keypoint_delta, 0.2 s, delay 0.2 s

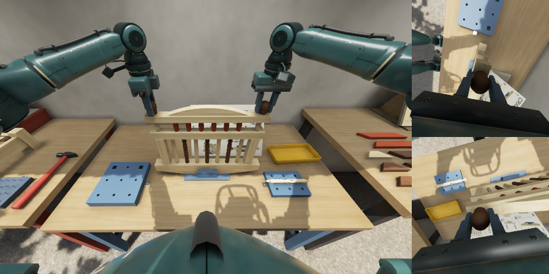R 207 252 436, 0 100 0, -100 0 -2, 35. L -193 252 433, 1 100 0, -7 0 100, 35. Base. Head 0 42. Camera 640, 0 66 75, 100 0 0

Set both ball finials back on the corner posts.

R500501500458500483542500517 L501502500519500461481500543
